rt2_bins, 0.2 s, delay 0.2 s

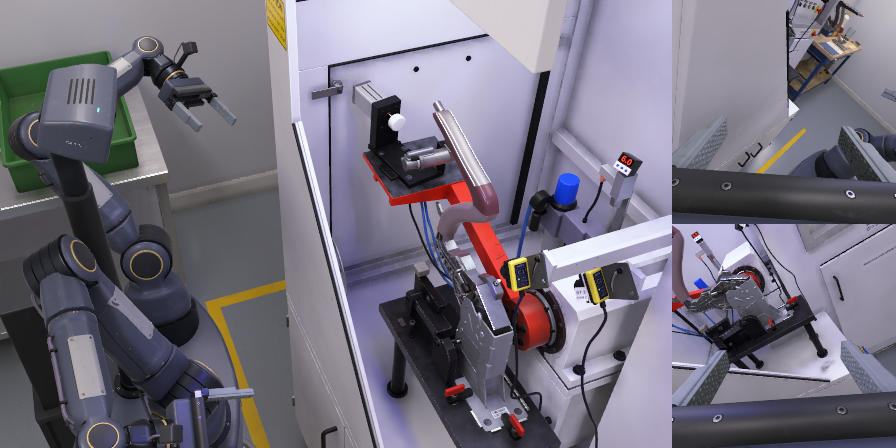R 132 -409 258, 94 -2 -33, -15 -91 -38, 110. L 264 303 346, 42 -83 -37, -73 -55 40, 110. Camera 34 -1039 1246, 27 69 -67, 93 -36 0

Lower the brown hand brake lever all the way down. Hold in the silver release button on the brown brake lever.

0 134 127 129 123 124 132 9 129 119 132 126 119 132 26
